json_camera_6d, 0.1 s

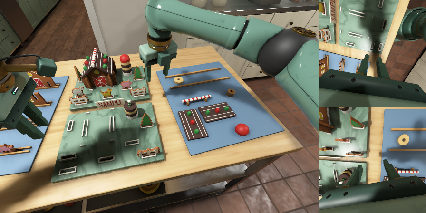R -10 -116 538, -6 57 82, 88 -36 32, 60. L -267 47 324, 0 66 75, 20 74 -64, 23. Base. Head -12 49. Camera 454, 0 -66 -75
{"right": {"position": [-0.010, -0.116, 0.538], "rotation": [-0.472, -0.742, 0.476, 0.879, -0.357, 0.315], "gripper": 0.060}, "left": {"position": [-0.267, 0.047, 0.324], "rotation": [0.979, -0.151, 0.138, 0.205, 0.737, -0.645], "gripper": 0.023}, "base": [0.000, 0.000, 0.000], "head": [-0.202, 0.851]}

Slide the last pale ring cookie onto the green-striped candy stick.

{"right": {"position": [0.028, -0.137, 0.578], "rotation": [-0.476, -0.773, 0.420, 0.875, -0.366, 0.318], "gripper": 0.060}, "left": {"position": [-0.267, 0.047, 0.324], "rotation": [0.979, -0.151, 0.139, 0.205, 0.736, -0.645], "gripper": 0.023}, "base": [0.000, 0.000, 0.000], "head": [-0.201, 0.851]}
